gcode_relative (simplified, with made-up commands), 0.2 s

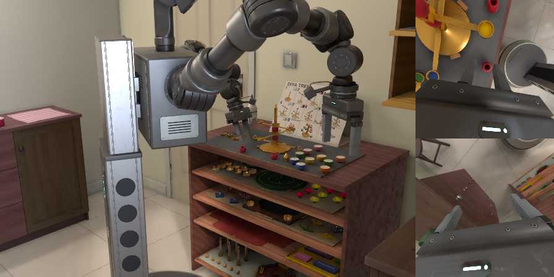R 381 -495 270, 0 0 -100, 0 100 0, 110. L 431 252 72, 18 -34 -92, -89 -46 0, 38. Base. Camera -263 -1435 619, 29 91 -29, 95 -30 -2

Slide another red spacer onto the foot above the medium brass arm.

T2 G91 G1 X-7.4 Y-1.1 Z-10.8
